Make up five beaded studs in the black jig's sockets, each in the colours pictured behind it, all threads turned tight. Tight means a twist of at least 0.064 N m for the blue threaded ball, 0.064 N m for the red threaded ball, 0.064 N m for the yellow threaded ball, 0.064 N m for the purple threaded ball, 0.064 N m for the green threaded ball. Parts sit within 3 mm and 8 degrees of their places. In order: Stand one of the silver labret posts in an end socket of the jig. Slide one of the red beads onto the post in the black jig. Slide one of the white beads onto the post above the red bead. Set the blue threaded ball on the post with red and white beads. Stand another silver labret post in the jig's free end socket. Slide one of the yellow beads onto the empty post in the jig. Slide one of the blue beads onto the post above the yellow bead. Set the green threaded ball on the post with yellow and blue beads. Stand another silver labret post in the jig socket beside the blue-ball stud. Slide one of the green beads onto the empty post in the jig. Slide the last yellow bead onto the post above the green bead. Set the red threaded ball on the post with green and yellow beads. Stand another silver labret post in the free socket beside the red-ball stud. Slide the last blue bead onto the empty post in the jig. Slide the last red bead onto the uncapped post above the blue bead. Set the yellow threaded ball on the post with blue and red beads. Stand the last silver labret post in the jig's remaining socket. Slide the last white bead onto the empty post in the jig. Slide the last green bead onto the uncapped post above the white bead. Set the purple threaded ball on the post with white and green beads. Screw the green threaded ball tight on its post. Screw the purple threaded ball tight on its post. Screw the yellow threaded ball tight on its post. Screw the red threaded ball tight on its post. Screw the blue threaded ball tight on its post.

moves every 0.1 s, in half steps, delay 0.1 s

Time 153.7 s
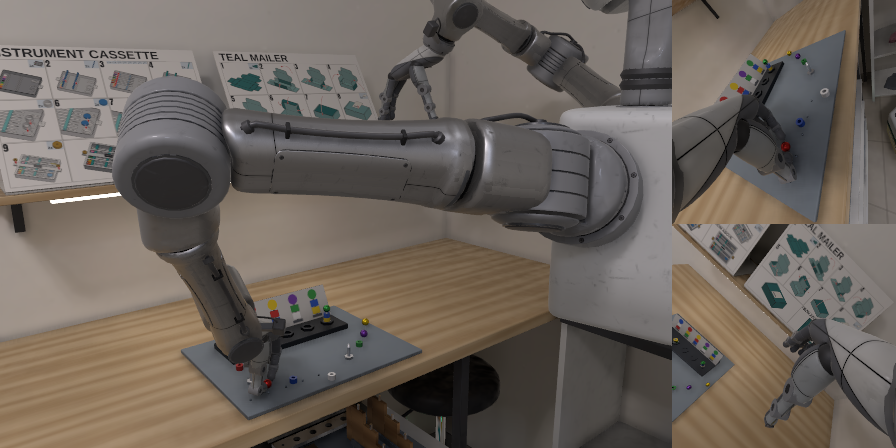C513 R536516545500600500427500568104t509490633i525612635m507613635r489613631e626489573 L467626464501600502477502403012t516469622i518429624m506454580r489457571e464515377

hold
Lt500498500i500502500
Lt501495500i501505500
hold
Lt501495500i501506500
Lt501495500i500505500
Lt501495500i500505500
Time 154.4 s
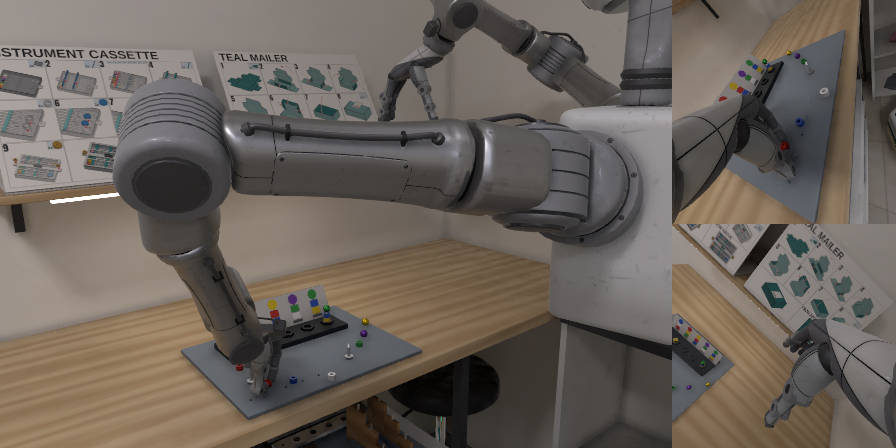C513 R536516545500600500427500568104t509490633i525612635m507613635r489613631e626489573 L467626464501600502477502403004t517464622i519434624m506454580r489457571e464516376

Lt500499500i500502499
Lt500497499i501505498m500499499r500500499
L500496500500496500500t500496498i501506497m501500496r500500497
L501478502500482500500t501495498i501507497
L502458506500466500500m500500497r500500497
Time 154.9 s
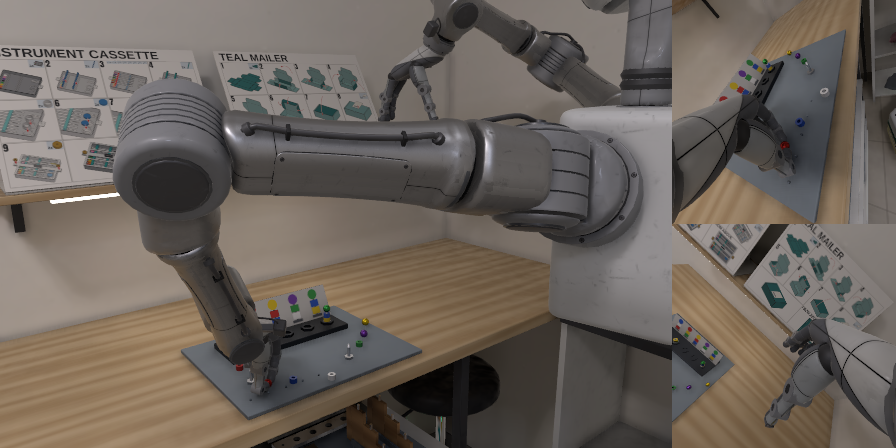C513 R536516545500600500427500568104t509490633i525612635m507613635r489613631e626489573 L467626464501600502479502402002t517463622i519435624m507453578r489456570e464516376

L501448516498448501500m500500497r500500497
L500450527498438501500m500500497r500500497e504516478
L498460538500434500500m500500497r500500497e496524508
L494470551501432502500m500500497r500499497e486524532
L494482558501432502500
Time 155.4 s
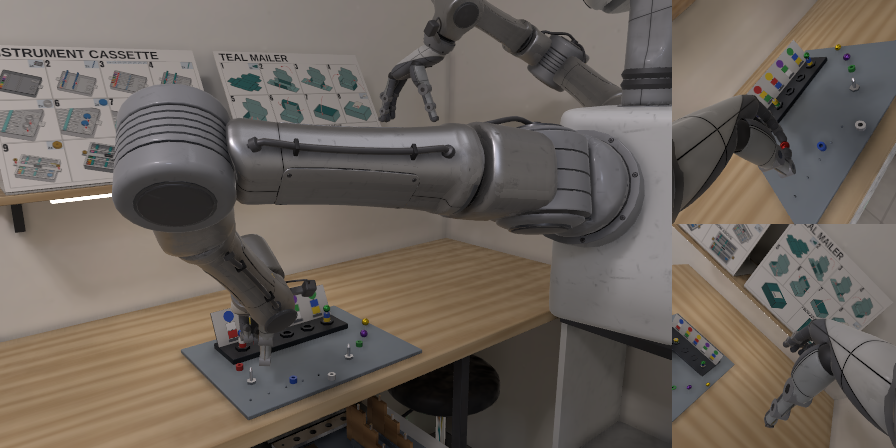C513 R537516545500600500427500568104t509490633i525612635m507613635r489613631e626489573 L466615470500600501525501403002t518463622i519436624m507453573r489456565e465518370

L495488559501432502500t500495498m500499498r500499498
L495494559500432503500
L495496559498432501500t500495498m500499498r500499499e481524606
L496498561498432501500e487520617
L496498561500432503500e493524619
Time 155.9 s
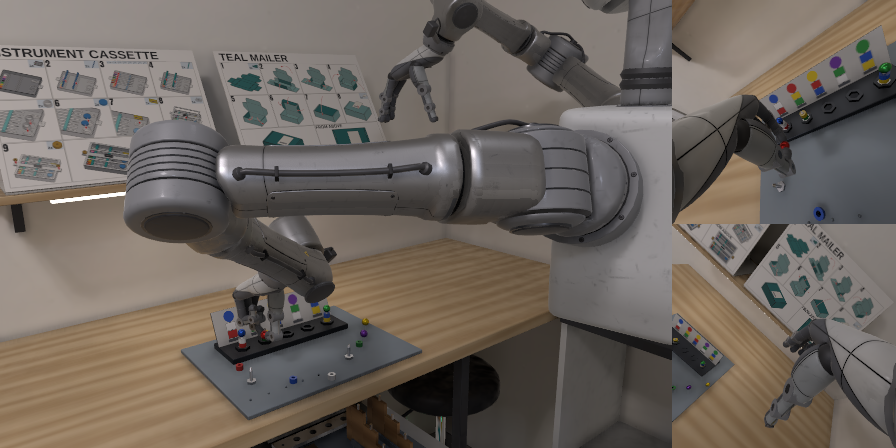C513 R536516545500600500427500568104t509490633i525612635m507613635r489613631e626489573 L464612485500600501577501436002t518463622i519436624m507452570r489455562e461525389

L496500561500432503500e503526623
L495502559500436503500e511526620
L497506551498444501500e515524605
L499512537498456501500
L499508520498474501500
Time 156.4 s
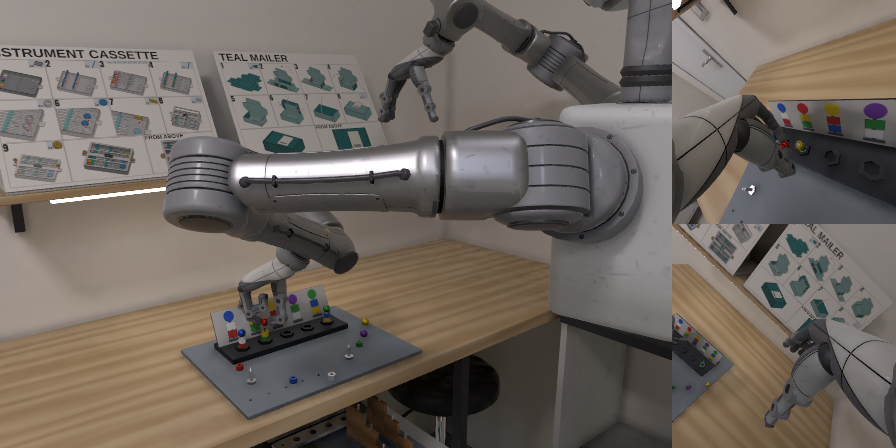C513 R537516545500600500427500568104t509490633i525612635m507613635r489613631e626489573 L462613500499600501600501490002t518462622i519436624m507452569r489455562e462531417

hold
hold
hold
L502502499
L500504500
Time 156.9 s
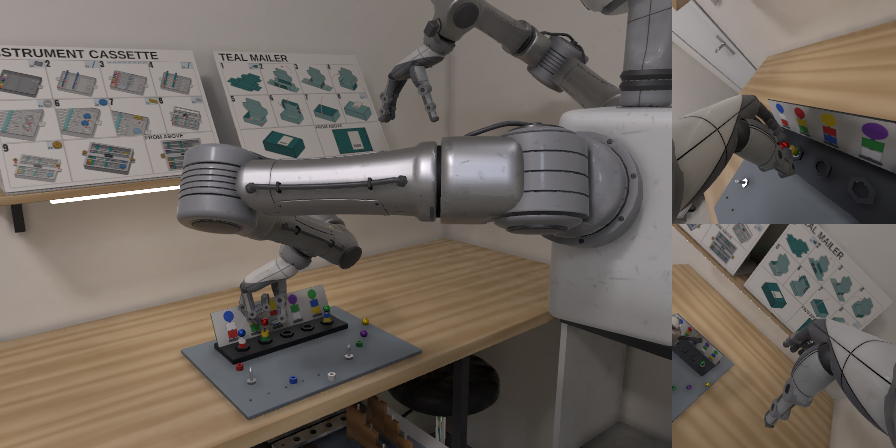C513 R537516545500600500427500568104t509490633i525612635m507613635r489613631e626489573 L462614503499600500600501502002t518463622i519436624m507452569r489455562e463533423

L499506498
L499506498
L500506497
L502504499
L502504499
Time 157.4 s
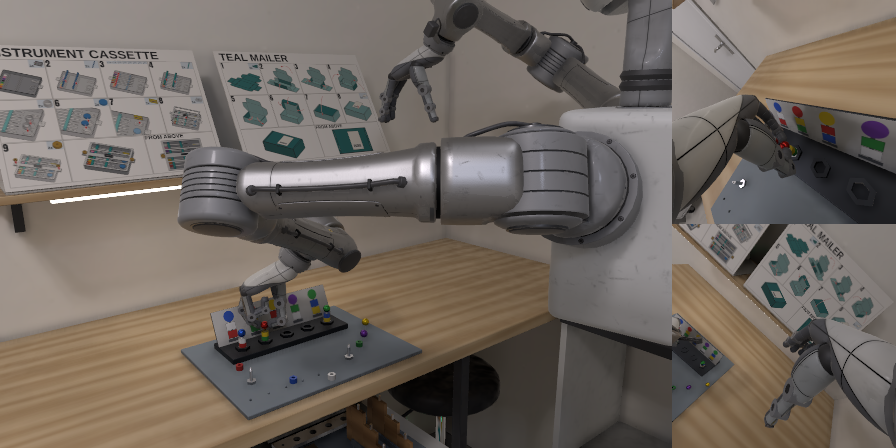C513 R537516545500600500427500568104t509490633i525612635m507613635r489613631e626489573 L461616503499600500600501501002t518463622i519436624m507452569r489455562e463534423

L502502499501502502500
L502500496501512502500t500495499i501505498
L502500496500524500500
L500500497500534500500
L500500497500544500500e493488466
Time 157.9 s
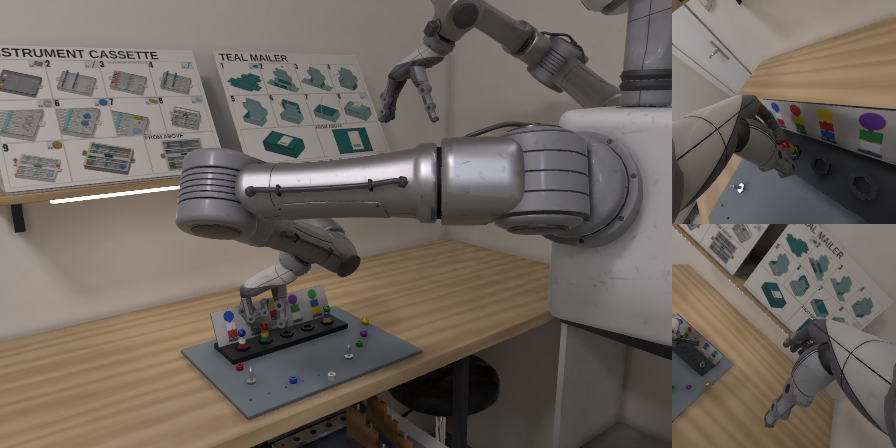C513 R537516545500600500427500568104t509490633i525612635m507613635r489613631e626489573 L461616503498600500599502489002t518463622i519436624m507452569r489455562e462534419

L502500499502550499500
L502500499502554499500
L500500497500560500500e493486456
L500500497500562500500
L502500499502562499500
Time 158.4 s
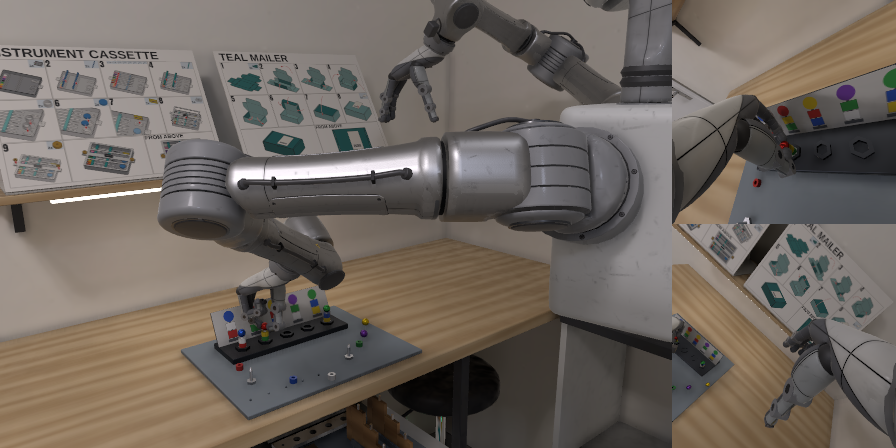C513 R537516545500600500427500568104t509490633i525612635m507613635r489613631e626489573 L461616503498600500586502449002t518462622i519436624m507452569r489455562e461531410

L502500499502562499500
Re497502500 L499500498502558499500e499482471
L499500498502552499500
L502500499502540499500
L502500499502528499500
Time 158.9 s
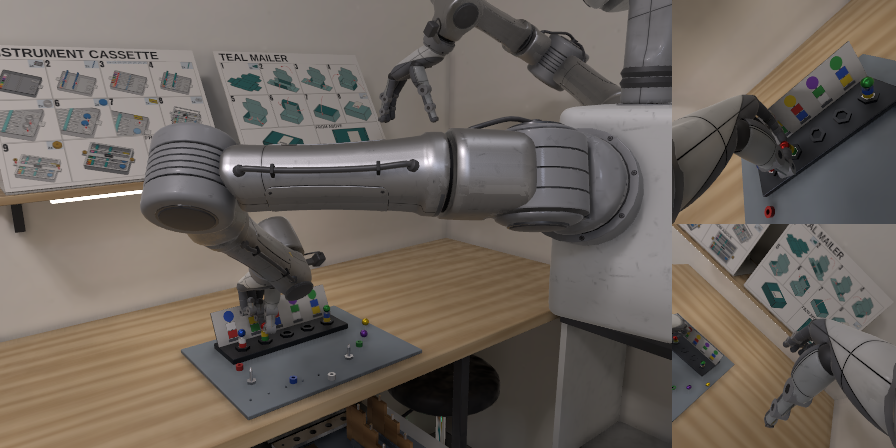C513 R537516545500600500427500568104t509490633i525612635m507613635r489613631e626489573 L461616503498600501547502412002t518462622i519436623m507452569r489455562e460526401

L500500500500516500500
Lt500495499
L502500499t500495499
Lt500495499
Lt500496499i500504499
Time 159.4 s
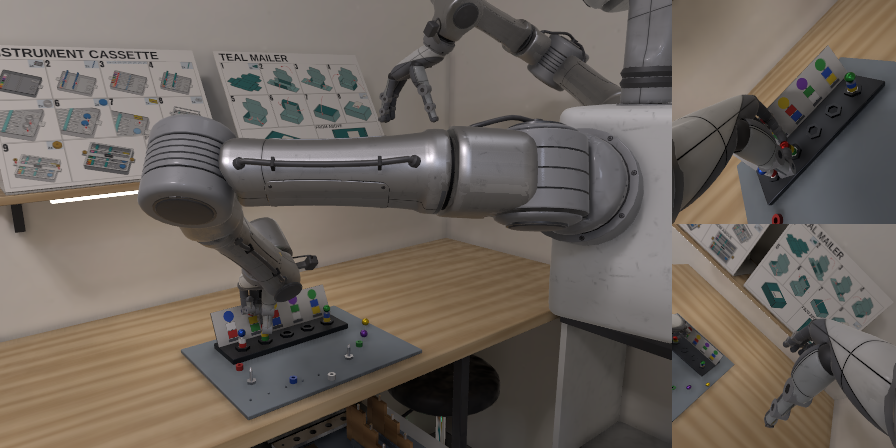C513 R537516545500600500427500568104t509490633i525612635m507613635r489613631e626489573 L461616503498600502535502406002t518462622i519436623m507452569r489455562e460524400

Lt500499500i500501500
Lt500501500i500499500
L502500499
Lt500501500i500499500
Lt500501500i500499500
Lt500503500i500497500
Lt500503500
Lm500500502r500501501
Lm500501506r500501505
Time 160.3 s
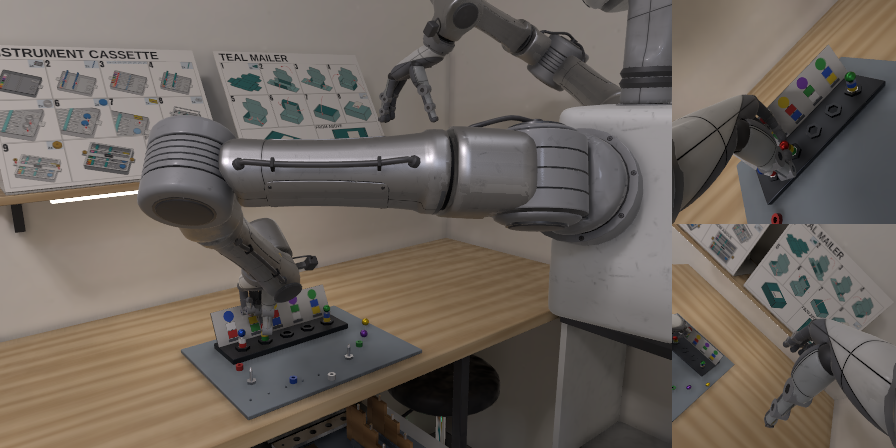C513 R536516545500600500427500568104t509490633i525612635m507613635r489613631e626489573 L461617503499600502535502406008t517466622i519432624m507452569r489455562e460524400

Lt500501500i499500500m500500506r500501506
Lm500500507r500501506
L503494498m500500505r500501504
L509476496500498500500m500501504r500501503
L520460493502496499500m500500502
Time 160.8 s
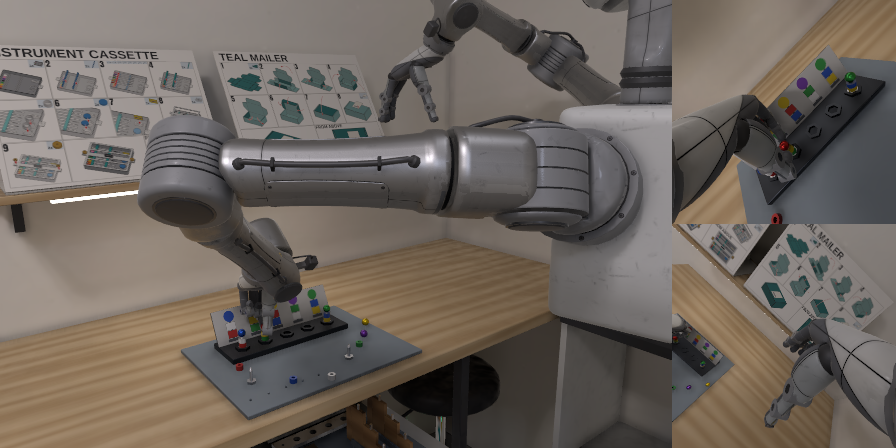C513 R536516545500600500427500568104t509490633i525612635m507613635r489613631e626489573 L461616503499600502535502406009t517467622i518431624m507453578r489456569e460524400

L548462486503494500500e501482487
L576474476501490502500m500500501
L590488471501488502500
L593496469503490500500
L593500469503490500500e497526507
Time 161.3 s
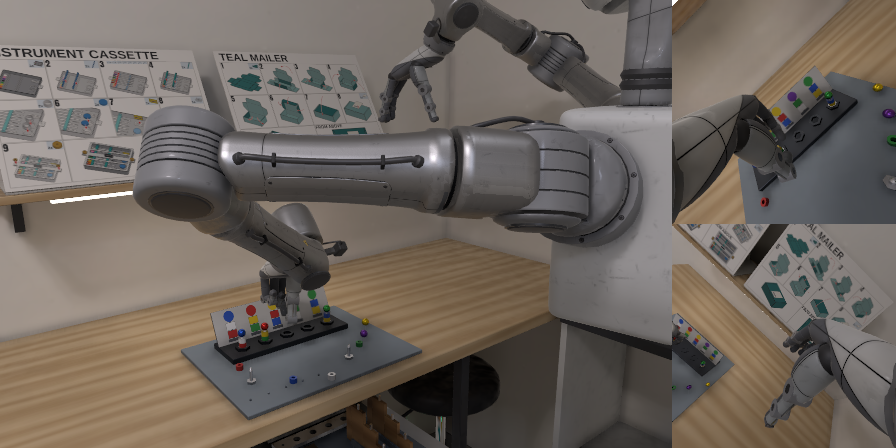C513 R537516545500600500427500568104t509490633i525612635m507613635r489613631e626489573 L475609498498600503542504409009t517468622i518431624m507453580r489457571e460523396

L591504470503488500500
L591512473501488502500
L584524473501490502500
L558528481500494500500e501544526
L529530489500496500500e502532520
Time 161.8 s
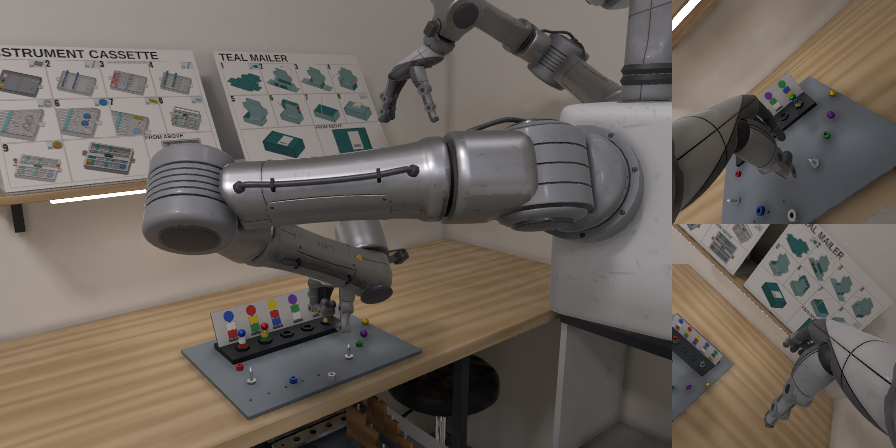C513 R537516545500600500427500568104t509490633i525612635m507613635r489613631e626488573 L498611491496600506551507414009t517468622i518431624m507453580r489457571e460534400

L512518496
hold
L502500499
hold
hold
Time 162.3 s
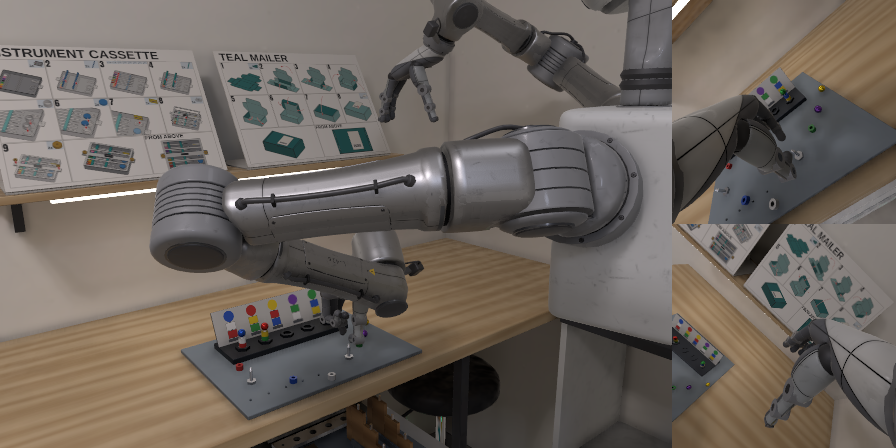C513 R536516545500600500427500568104t509490633i525612635m507613635r489613631e626489573 L502616490496600506552507415009t517468622i518431624m507453580r489457571e460538403

hold
L502508499500498500500
L502518499
L503526498
L502526499
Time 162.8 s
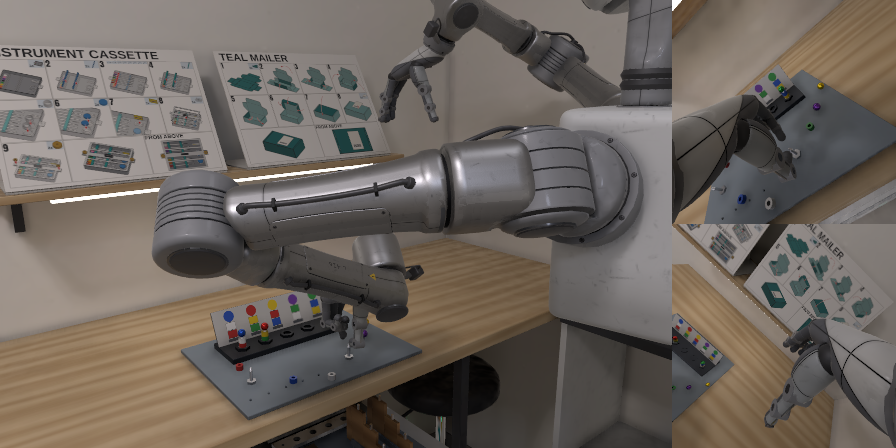C513 R537516545500600500427500568104t509490633i525612635m507613635r489613631e626489573 L502619490496600506553507416009t517468622i518431624m507453580r489457571e461541403

L502522499
L500518497
L502510499
L502504499
hold
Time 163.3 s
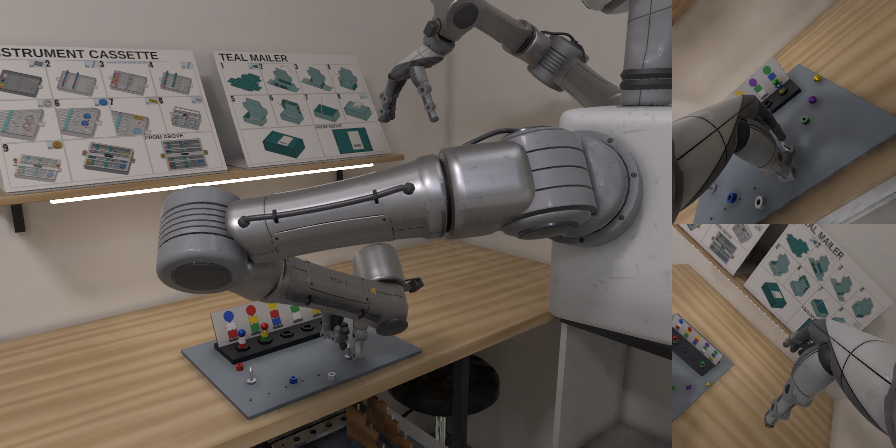C513 R536516545500600500427500568104t509490633i525612635m507613635r489613631e626489573 L502624490496600506553507416009t517468622i518431624m507453580r489457571e461545403

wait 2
Lt501497500i501504500
Lt501495500i501505500
Li501505500
Lt501495500i500505500
Lt501495500i500505500
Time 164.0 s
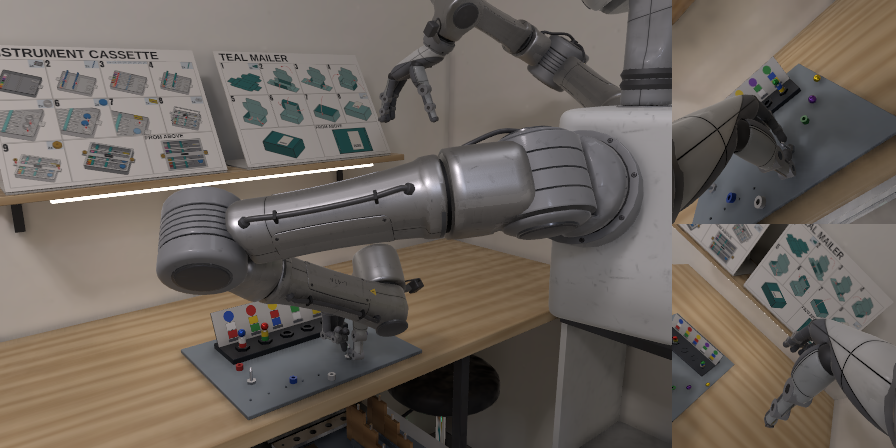C513 R537516545500600500427500568104t509490633i525612635m507613635r489613631e626489573 L502624490496600506553507416003t517464622i519436624m507453580r489457571e461545403

Lt501495500i500505500
Lt501495500i501505500
Lt500499500i500501499
Lt500497499i501504498m500500499
Lt500494497i501507496m500500497r500500497
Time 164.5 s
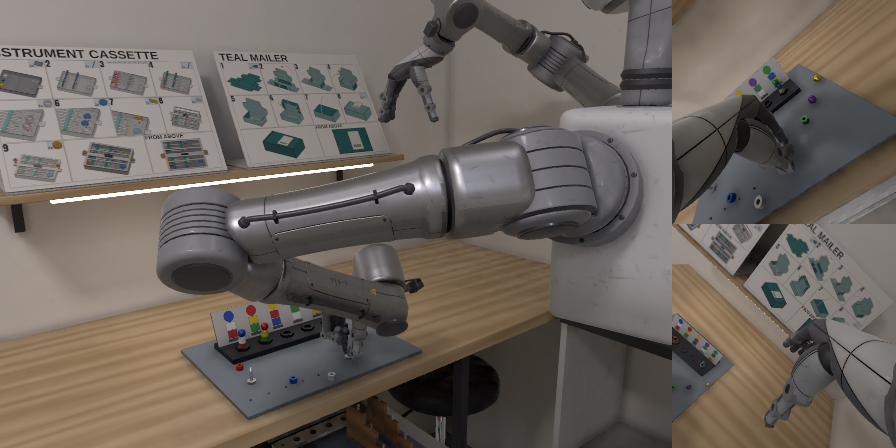C513 R537516545500600500427500568104t509490633i525612635m507613635r489613631e626489573 L502624490496600506553507416000t518459623i519440625m507453580r489457571e461545403

Lt501492497i502508496m500500496
Lt500492497i501507496r500500497
L498486501500506500500t501492497i501507496m500500497r500500497e496478498
L490462507500514500500t501492497m500500497r500500497e493452490
L469450519500526500500t501492497m500500497r500500497e493434480
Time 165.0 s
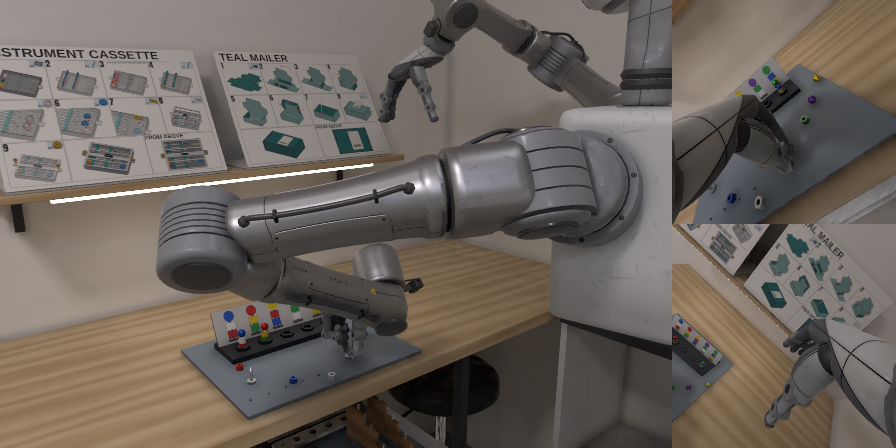C513 R536516545500600500427500568104t509490633i525612635m507613635r489613631e626489573 L502623490496600506552507415000t518458622i519441623m507453576r489457567e461543403

L444456535500536500500t500492498m500500497r500499497e494424475
L423472547500542500500m500500497r500499497e496430483
L413484554502546499500e501440502
L411494555502546499500t501492497m500500497r500499498
L413504554502544499500
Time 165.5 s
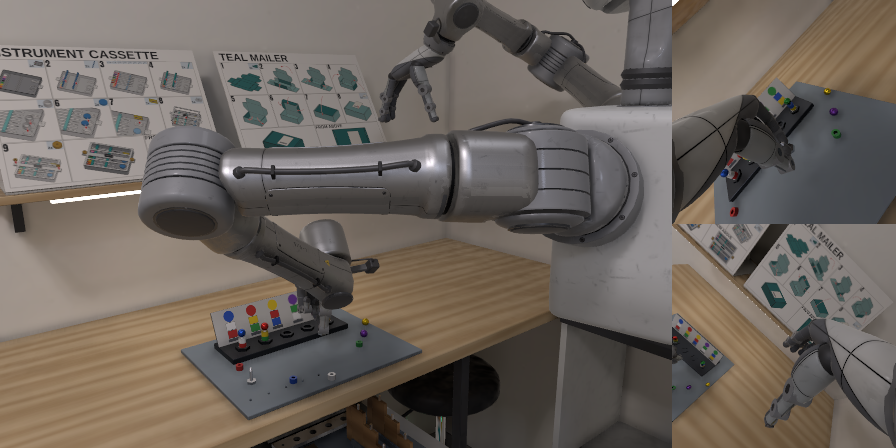C513 R537516545500600500427500568104t509490633i525612635m507613635r489613631e626489573 L487614500498600506521507403000t518458622i519441624m507453571r489456563e460526400

L427510546502538499500
L450516533501528502500t501493497m500499499r500499499
L474516516501516502500
hold
Lt500493497m500499499r500499499
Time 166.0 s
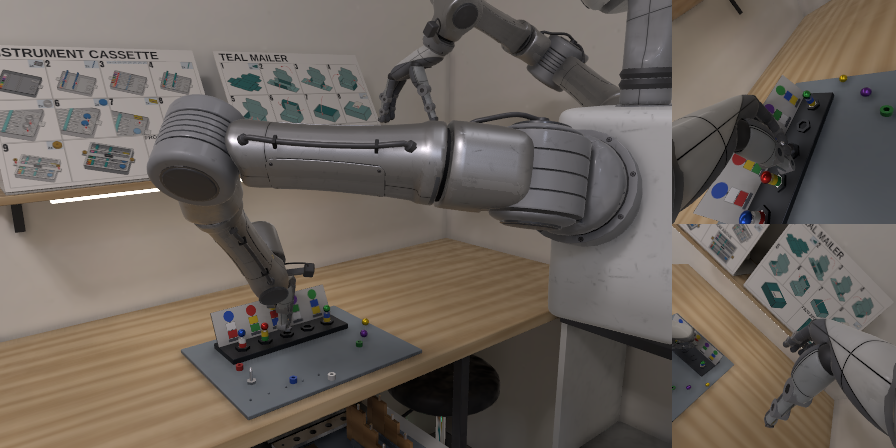C513 R536516545500600500427500568104t509490633i525612635m507613635r489613631e626489573 L470618510501600507491507401000t518458622i519441624m507452568r489454561e461519410

L502498499
hold
L503500500
L502502503500496500500
L501502502500494500500
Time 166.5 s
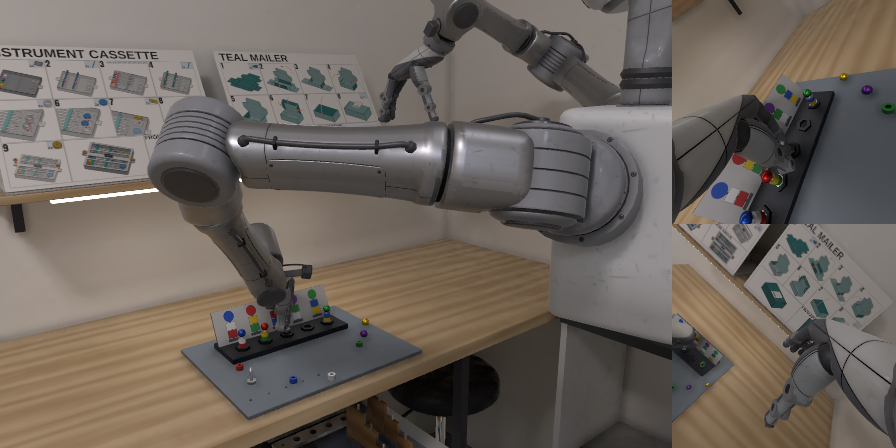C513 R536516545500600500427500568104t509490633i525612635m507613635r489613631e626489573 L470618510501600507491507401000t518458622i519441623m507452568r489453560e461520410

L502504499
L503504498
L502506499
L502506499
L503504500
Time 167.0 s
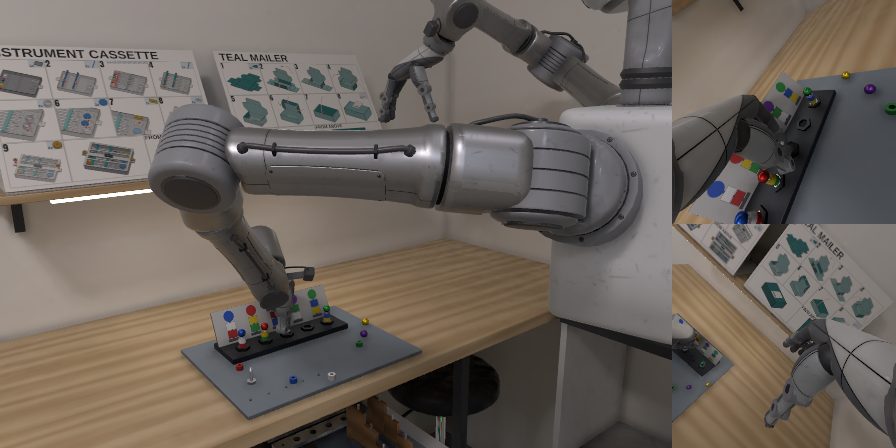C513 R537516545500600500427500568104t509490633i525612635m507613635r489613631e626489573 L470620511501600507494507400000t518458622i519441623m507452568r489453560e461522410

L503502500
L502500499
hold
hold
Lt500496499i500504499
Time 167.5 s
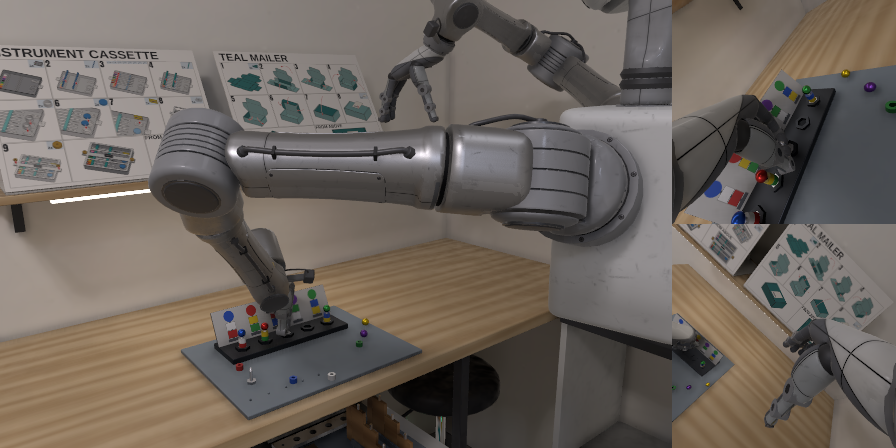C513 R536516545500600500427500568104t509490633i525612635m507613635r489613631e626489573 L470621511501600507494507400000t518458622i519441623m507452568r489453560e461523410

Lt500499500i500501500
Lt500501500i500499500
hold
Lt500501499i500499499
Lt500501500i500499500
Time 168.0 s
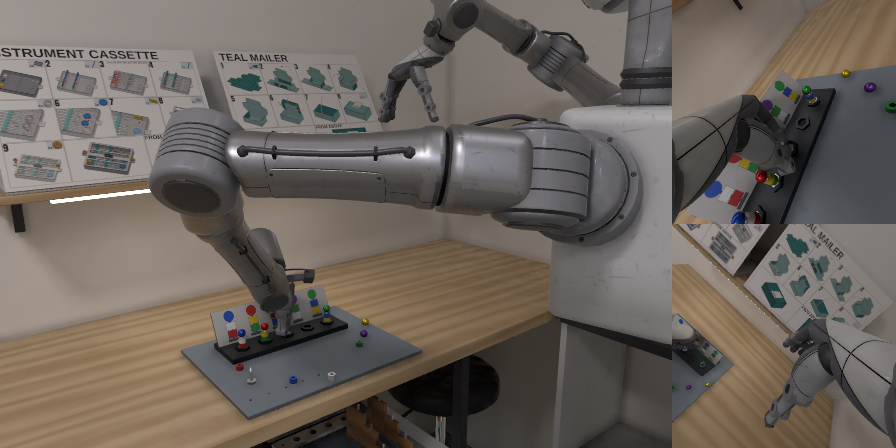C513 R537516545500600500427500568104t509490633i525612635m507613635r489613631e626489573 L470621511501600507494507400000t518460622i519440624m507452568r489453560e461523410

Lt499505500i499494500m500500501r500500501
Lt499509500i499491500m500501506r500502505
Lt499507500m500502508r500503507
Lm499502508r500503507
Li500499500m499500506r500501506
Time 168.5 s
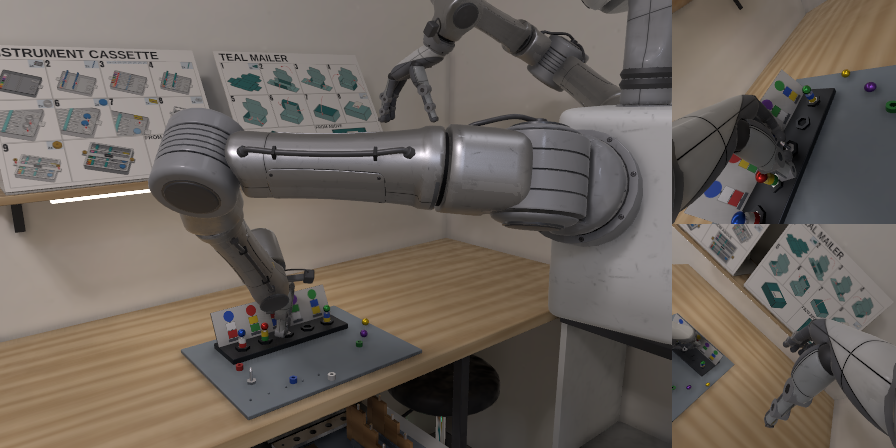C513 R536516545500600500427500568104t509490633i525612635m507613635r489613631e626489573 L470621511501600507494507400009t517467622i518431623m507453573r489455564e461523410

Lm500499504r500500504
Lm500500503r500500503
Lm500500502
L502484496
L504462495500498500500
